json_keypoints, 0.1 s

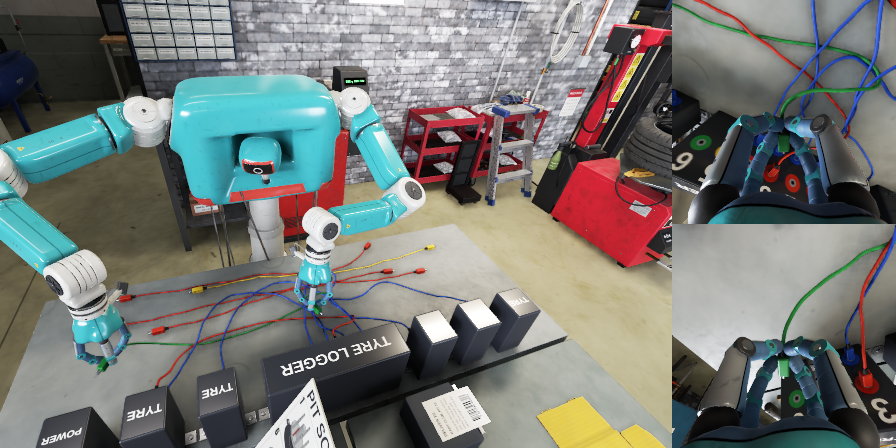R 438 -403 928, 11 -4 -99, 93 36 8, 12, tips 0 -11 121, 9 0 120, 0 15 123, -16 0 123. L 431 39 928, 19 -16 -97, -91 35 -23, 12, tips 0 10 121, 9 0 120, 0 -15 123, -15 0 123. Base. Camera 960 -128 1591, -74 30 -60, 34 94 6
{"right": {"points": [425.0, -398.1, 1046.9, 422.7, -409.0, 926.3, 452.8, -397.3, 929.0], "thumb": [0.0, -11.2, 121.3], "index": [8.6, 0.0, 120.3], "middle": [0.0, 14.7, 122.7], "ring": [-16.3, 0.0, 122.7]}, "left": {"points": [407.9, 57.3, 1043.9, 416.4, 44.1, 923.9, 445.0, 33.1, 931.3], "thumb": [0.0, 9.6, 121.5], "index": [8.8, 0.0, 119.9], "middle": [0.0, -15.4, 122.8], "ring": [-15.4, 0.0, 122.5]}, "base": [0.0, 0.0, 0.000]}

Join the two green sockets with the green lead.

{"right": {"points": [424.0, -413.2, 1045.3, 429.8, -422.2, 925.4, 447.1, -412.4, 927.1], "thumb": [0.0, -4.8, 117.8], "index": [-0.2, 0.0, 115.6], "middle": [0.0, -1.3, 114.6], "ring": [-0.3, 0.0, 114.7]}, "left": {"points": [409.6, 9.0, 1044.0, 423.0, -11.2, 926.1, 439.9, -20.5, 931.3], "thumb": [0.0, -1.6, 114.7], "index": [-5.1, 0.0, 111.3], "middle": [0.0, 5.3, 111.1], "ring": [5.1, 0.0, 110.7]}, "base": [0.2, 0.0, 0.000]}
